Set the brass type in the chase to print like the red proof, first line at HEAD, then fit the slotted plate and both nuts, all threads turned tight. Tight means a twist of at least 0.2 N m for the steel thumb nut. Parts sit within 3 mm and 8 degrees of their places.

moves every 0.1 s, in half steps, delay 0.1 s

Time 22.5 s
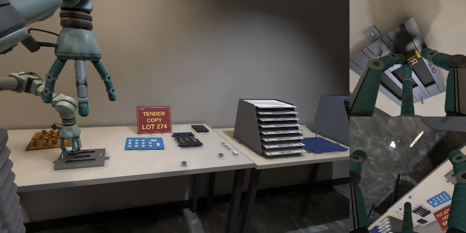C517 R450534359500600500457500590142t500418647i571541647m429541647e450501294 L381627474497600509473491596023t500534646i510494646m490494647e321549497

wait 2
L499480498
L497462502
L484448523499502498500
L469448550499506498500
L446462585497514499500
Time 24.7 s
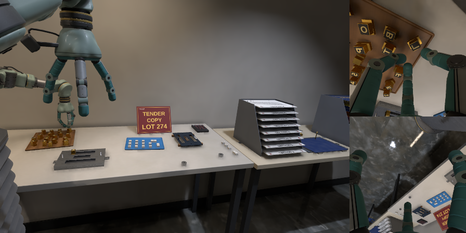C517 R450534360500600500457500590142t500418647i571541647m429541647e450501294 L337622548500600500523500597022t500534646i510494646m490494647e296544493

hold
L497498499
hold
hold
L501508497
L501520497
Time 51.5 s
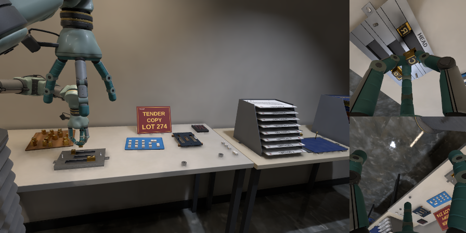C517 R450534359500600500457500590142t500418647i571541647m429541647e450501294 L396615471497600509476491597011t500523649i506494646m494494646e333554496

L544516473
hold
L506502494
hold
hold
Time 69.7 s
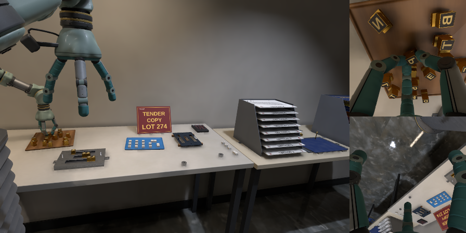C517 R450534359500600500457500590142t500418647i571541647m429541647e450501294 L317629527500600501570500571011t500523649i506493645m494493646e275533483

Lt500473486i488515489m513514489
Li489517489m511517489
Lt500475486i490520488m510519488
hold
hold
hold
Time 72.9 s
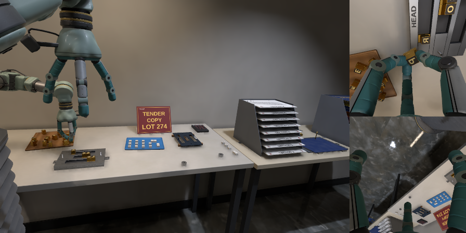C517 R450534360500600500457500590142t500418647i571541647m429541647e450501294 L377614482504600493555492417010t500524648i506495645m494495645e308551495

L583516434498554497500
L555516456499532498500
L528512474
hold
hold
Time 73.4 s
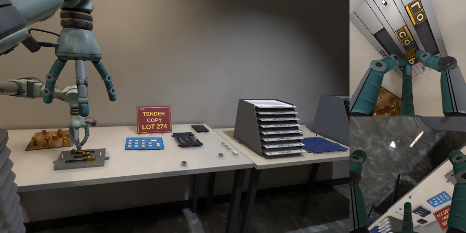C517 R450534359500600500457500590142t500418647i571541647m429541647e450501294 L391617472502600491526490404010t500524648i506495645m494495645e322557496

hold
L499496498
L499500498
L499516498499500498500
L497534499497498499500
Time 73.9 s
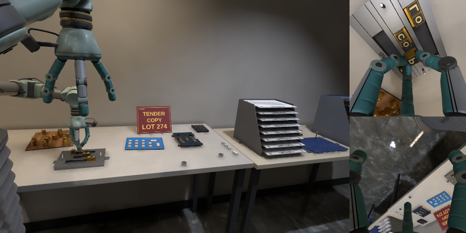C517 R450534359500600500457500590142t500418647i571541647m429541647e450501294 L391618471503600491526490404010t500524648i506495645m494495645e322557496

L497542499
L499538498
L499528498499500498500
L499518498
L500512500
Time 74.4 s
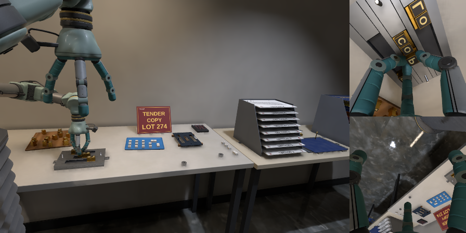C517 R450534360500600500457500590142t500418647i571541647m429541647e450501294 L391625472503599489527489404010t500524648i506495645m494495645e321560495

L500508500
hold
hold
hold
hold
Lt500511500i504498500m496498500
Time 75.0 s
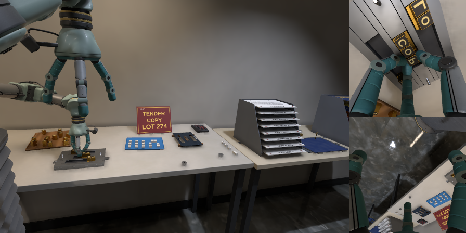C517 R450534359500600500457500590142t500418647i571541647m429541647e450501294 L391627472503599489526488404010t500524648i506495645m494495645e321561495

Lt500514499i507496500m493496500
L501498497t500511497i507495499m493495499
Lt500513498i505496501m496496501
Lt500503500i500500502m500500502
Lt500498501i498502502m502502502
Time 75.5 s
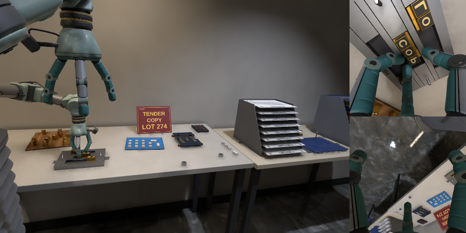C517 R450534360500600500457500590142t500418647i571541647m429541647e450501294 L392627472503599489527488404031t500540646i512491644m487491645e321561495

Lt500494500
Lt500495500i498502501m502502501
hold
hold
hold
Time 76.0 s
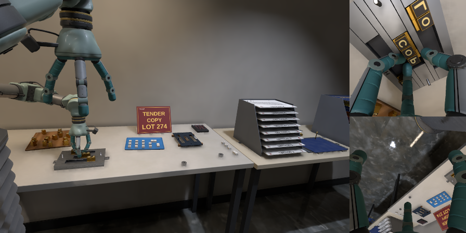C517 R450534360500600500457500590142t500418647i571541647m429541647e450501294 L392627472503599489527488404023t500534647i510494647m490494647e321561495

hold
L499480498
L494462502500498500500
L476450521503488501500
L449452546503474501500
L419466577504454502500
L396480599504438502500
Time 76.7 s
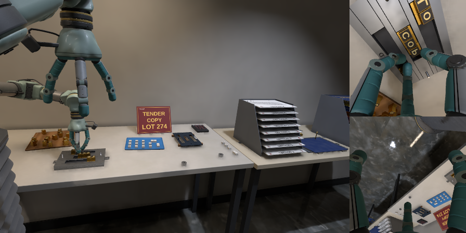C517 R450534359500600500457500590142t500418647i571541647m429541647e450501294 L388620476504599490534489407022t500534647i510494647m490494647e314555495

L383490613505422504500
L378494619505412504500
L379496621505406504500
L379496621506402506500
L379496621504402507500
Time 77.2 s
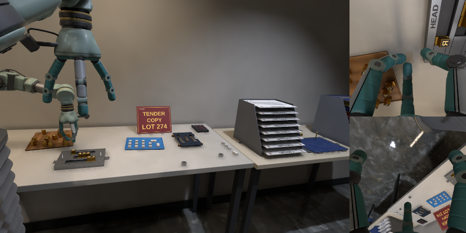C517 R449534360500600500457500590142t500418647i571541647m429541647e450501294 L367619497505600495574493433022t500534647i510494647m490494647e295546493

L378496619504402507500
L376496620502404506500
L378496619502408506500
L385498612502420506500
L397502601502432506500
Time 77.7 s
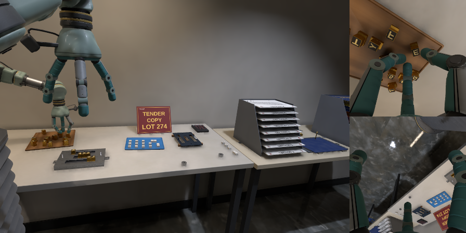C517 R450534360500600500457500590142t500418647i571541647m429541647e450501294 L343619521503600499600497494022t500534647i510494647m490494647e284537488

L415510582501452504500
L437518560499468503500
L460516534501484502500
hold
hold
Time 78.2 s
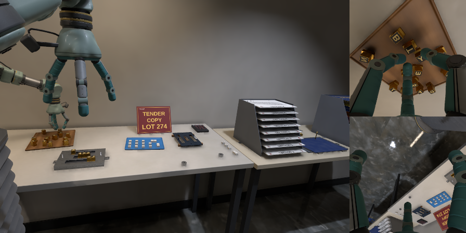C517 R450534360500600500457500590142t500418647i571541647m429541647e450501294 L327622538500600499596500528022t500534647i510494647m490494647e284537488

hold
hold
L501498497
L501504497
L501516497
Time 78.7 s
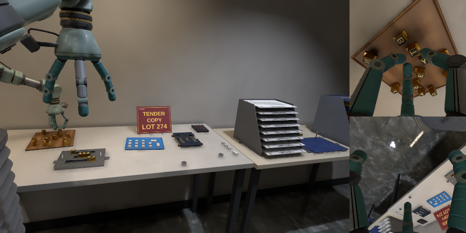C517 R450534359500600500457500590142t500418647i571541647m429541647e450501294 L326622538500600500596500529022t500534647i510494647m490494647e283537488

L499524496
L498530497
L501526497
L501520497
L499512498
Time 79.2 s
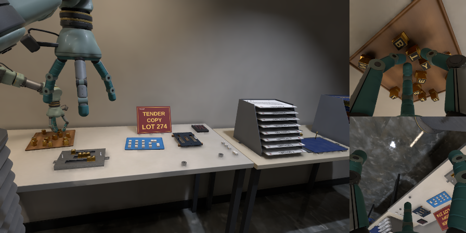C517 R450534360500600500457500590142t500418647i571541647m429541647e450501294 L326628538500600500596500529022t500534647i510494647m490494647e285539489

hold
hold
hold
hold
Lt500485500i492505496m508505496
hold
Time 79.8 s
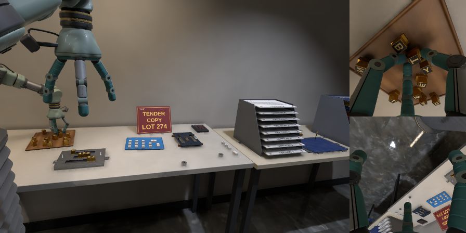C517 R450534360500600500457500590142t500418647i571541647m429541647e450501294 L326629538500600500596500529022t500534647i510494647m490494647e285539489

hold
Lt500485497i492506495m508506495
Lt500480494i489509491m512509491
Lt500476491i486512489m514512489
Lt500473487i487514489m513514489
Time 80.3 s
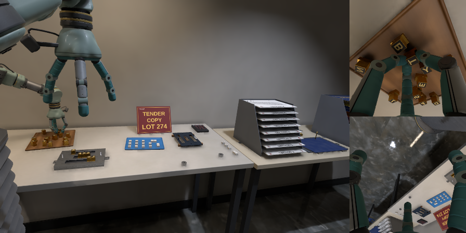C517 R450534359500600500457500590142t500418647i571541647m429541647e450501294 L326629538500600500596500529011t500524649i506494646m494494646e285539489

Lt500472485i488516489m512515489
Li489517489m511517489
hold
L499498496
hold
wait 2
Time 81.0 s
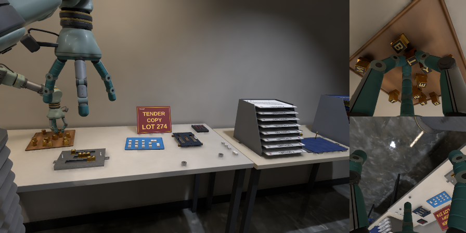C517 R450534360500600500457500590142t500418647i571541647m429541647e450501294 L326629538500600500596500529010t500523648i506494645m494494645e285539489

L499480498
L499458498
L499422498e480486492
L498400497
L499414496
hold
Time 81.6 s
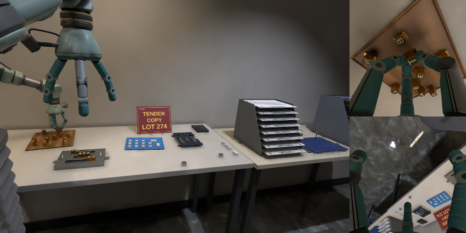C517 R450534360500600500457500590142t500418647i571541647m429541647e450501294 L326620538500600500596500528011t500523648i506494645m494494645e283537488

L501478497
hold
hold
hold
L521496474500510500500
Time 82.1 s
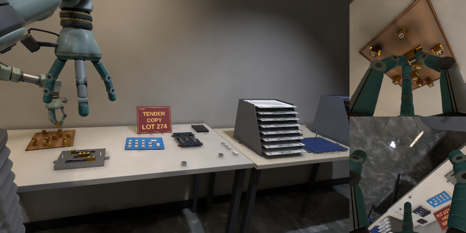C517 R450534360500600500457500590142t500418647i571541647m429541647e450501294 L326614539500600500596500529011t500523648i506494645m494494645e281536487

L545496448499522498500
L578496416501540497500
L599496397501554497500
L613496382501568494500
L617496377499574496500
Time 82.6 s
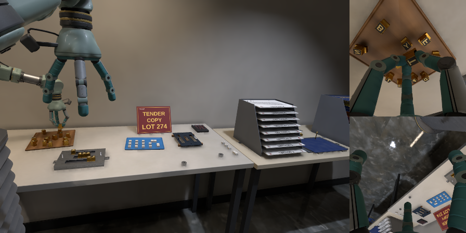C517 R450534359500600500457500590142t500418647i571541647m429541647e450501294 L338614526501600500600499507011t500523648i506494645m494494645e282536487

L619496376498580494500
L618496374498584494500
L618496374498586494500
L619496376497586495500
L619496376497586495500
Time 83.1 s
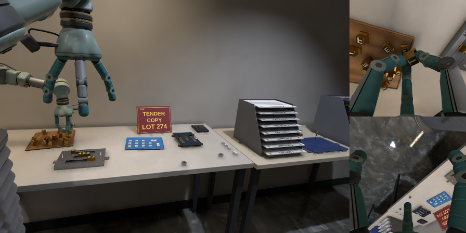C517 R450534360500600500457500590142t500418647i571541647m429541647e450501294 L360614504504600498591496458010t500523648i506494645m494494645e290542491

L619496376495584496500e616564525
L619496376495582496500e632560520
L618496379495576496500e642552513
L612500383496568498500
L600504394498556497500
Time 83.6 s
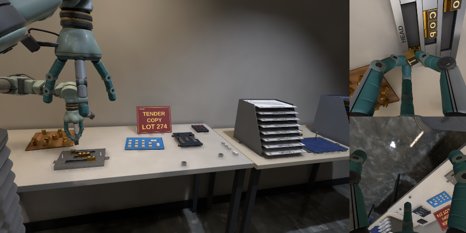C517 R450534360500600500457500590142t500418647i571541647m429541647e450501294 L386614478504600493549492413010t500523648i506494645m494494645e318556496

L582512413498542497500
L560516435499526498500
L536514461499514498500
L515508480
hold
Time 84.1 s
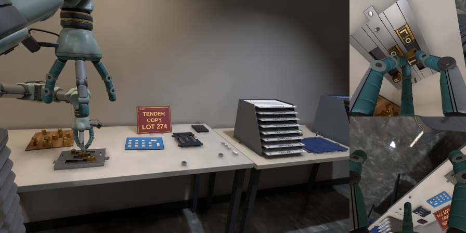C517 R450534359500600500457500590142t500418647i571541647m429541647e450501294 L401617463503600491527490404010t500523648i506494645m494494645e333561494

hold
hold
hold
L501516497501500502500
L501534497504500502500
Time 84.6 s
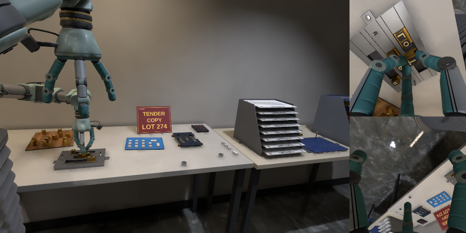C517 R450534359500600500457500590142t500418647i571541647m429541647e450501294 L401618463503600491526490404010t500523648i506494645m494494645e333561494

L499542496
L499538498
L499526498
L499520498
L500514500
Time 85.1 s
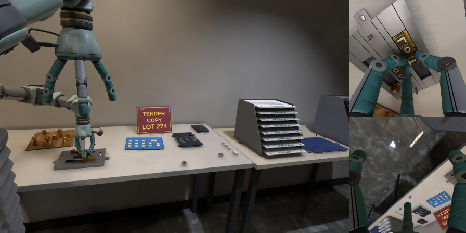C517 R450534359500600500457500590142t500418647i571541647m429541647e450501294 L401625463502600492526492404010t500523648i506494645m494494645e334564493

L500510500
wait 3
L500498500
hold
hold
Lt500514499i506497500m494497500
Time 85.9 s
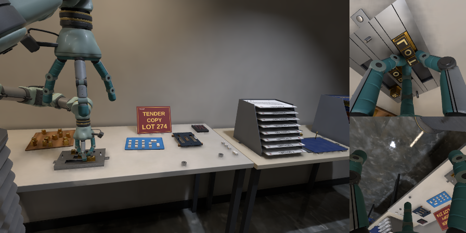C517 R450534359500600500457500590142t500418647i571541647m429541647e450501294 L401627463502600492526492404010t500523649i506494645m494494645e334565493

Lt500511497i508496500m492496500
Lt500509496i507495500m493495500
Lt500512498i504497501
Lt500505501i499501501m501500501
Lt500502503i497502501m504503502
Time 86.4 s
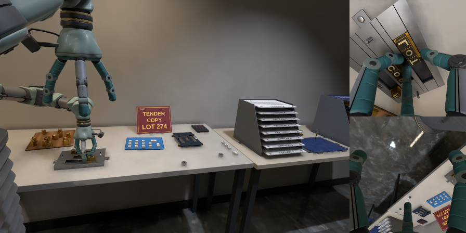C517 R450534360500600500457500590142t500418647i571541647m429541647e450501294 L401627463502600492526492404030t500538645i513490645m487491645e334565493

Lt500497502
Lt500497500i498502500m502503500
Lt500497499
hold
hold
L498480497
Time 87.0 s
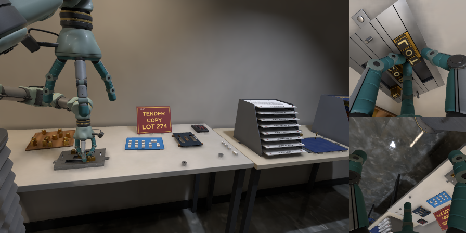C517 R450534359500600500457500590142t500418647i571541647m429541647e450501294 L401627463502600492526492404023t500535647i510493646m491494646e334565493

L493464500
L474452515
L450452536501500502500
L416464562
L391478578501502502500t500499500
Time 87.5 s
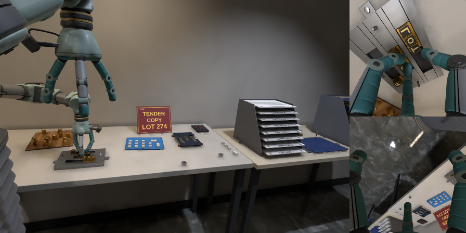C517 R450534359500600500457500590142t500418647i571541647m429541647e450501294 L395620468501600492526492404023t500535646i510493646m490494646e327560495

L375490590i500501500
L368496594502502499500
L368496597502502499500
L369496596503502501500
L369496596503502501500
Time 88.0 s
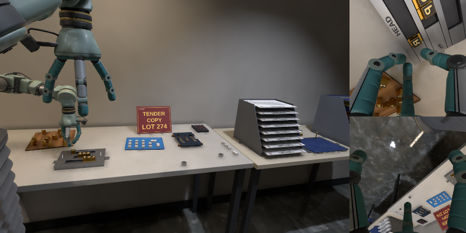C517 R450534360500600500457500590142t500418647i571541647m429541647e450501294 L370619487502600493525493403022t500534646i510494646m490494646e299548494

L369496596503502501500
L368496597503502501500
L366496595503504501500
L368496594
L370496593e448462470
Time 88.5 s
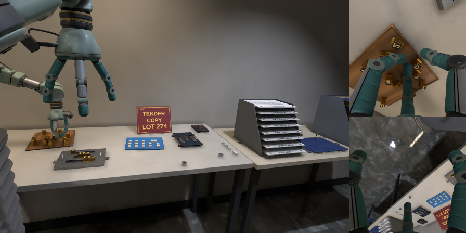C517 R450534360500600500457500590142t500418647i571541647m429541647e450501294 L347619505501600494523494403022t500534646i510494646m490494646e284537488

L378500587
L391504578503502501500
L412512562
L435518546
L460516527
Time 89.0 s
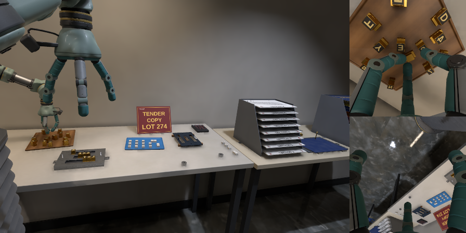C517 R450534360500600500457500590142t500418647i571541647m429541647e450501294 L325620521501600495522495403022t500534646i510494646m490494646e275531483

L479508512
hold
hold
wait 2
Lt500502500i492505497m507505497
hold
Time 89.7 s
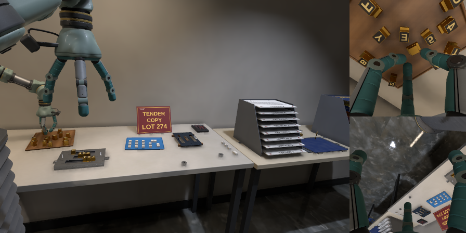C517 R450534359500600500457500590142t500418647i571541647m429541647e450501294 L321622524501600495522495403022t500534646i510494646m490494646e275531483

Li494504497
hold
hold
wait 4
L501510497500502500500
L501524497500504500500
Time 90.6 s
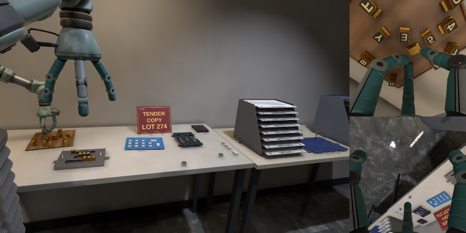C517 R450534360500600500457500590142t500418647i571541647m429541647e450501294 L321623524501600495522495403016t500536646i506498644m493498645e275531483

L501536497
L499538498
L499530496
L499520496
hold
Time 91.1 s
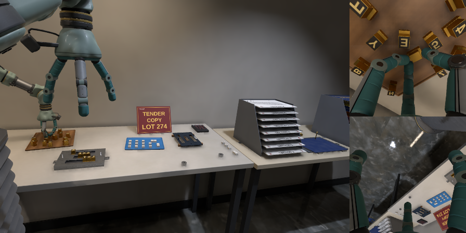C517 R450534360500600500457500590142t500418647i571541647m429541647e450501294 L321629524501600495520495402016t500536646i506498644m493498645e277533484

hold
L499498498m504500498
hold
hold
Lt500490500
Lt500485500
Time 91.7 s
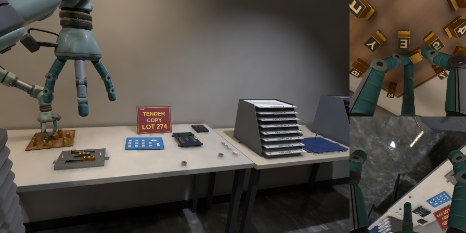C517 R450534359500600500457500590142t500418647i571541647m429541647e450501294 L321630524501600495520495402016t500536646i506499644m494499644e278533485

hold
Lt500483498
Lt500482497
Lt500480495i495503498
Lt500477491i492508495m507508495
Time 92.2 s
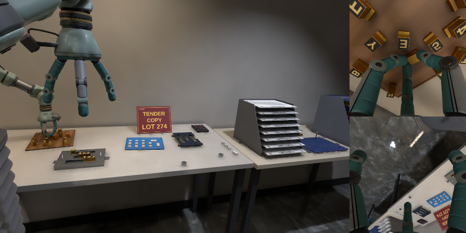C517 R450534359500600500457500590142t500418647i571541647m429541647e450501294 L321630523501600495520495402012t500524649i506494645m494494645e277533485

Lt500477488i489513492m511513492
Lt500481489i489517490m510516490
Lt500483490i490519489m510519489
Lt500484490i491520488m509520488
Lt500481489i491520488m509520488
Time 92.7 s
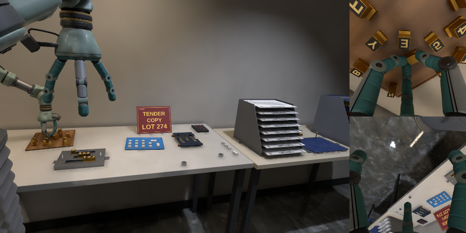C517 R450534360500600500457500590142t500418647i571541647m429541647e450501294 L321630524501600495520495402010t500525648i505496645m494496645e278533485

hold
hold
hold
L499480498
L499458498
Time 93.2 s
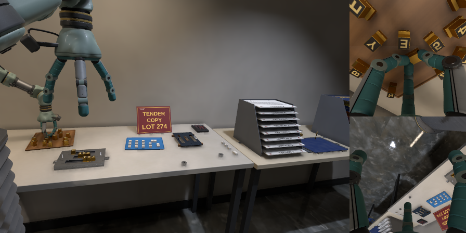C517 R450534360500600500457500590142t500418647i571541647m429541647e450501294 L321630524501600495520495402011t500528647i506498644m493499644e278533485

L499420498
L499398496
L499412496
L498444497
hold
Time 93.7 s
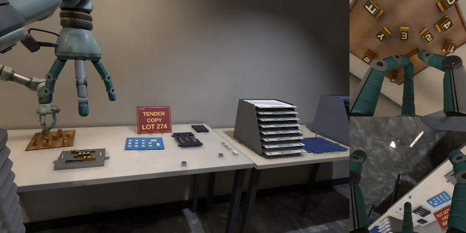C517 R450534359500600500457500590142t500418647i571541647m429541647e450501294 L321616524501600495520495402011t500528647i505499644m493499644e274528482

L499492498
hold
hold
hold
hold
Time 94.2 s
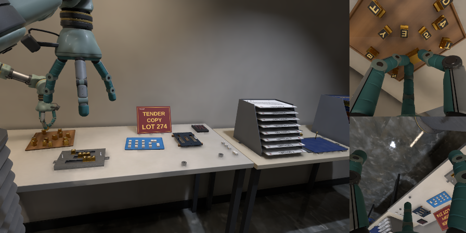C517 R450534360500600500457500590142t500418647i571541647m429541647e450501294 L321615524501600495520495402011t500528647i505499644m493499644e274528481

L499496496
L499496496
Le502510503
hold
hold
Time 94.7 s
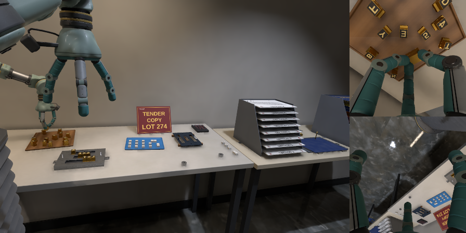C517 R450534360500600500457500590142t500418647i571541647m429541647e450501294 L321615523501600495520495402011t500528647i505499644m493499644e273528481

hold
hold
L525496476
L554496451
L592496421497500499500
L615496403497498499500
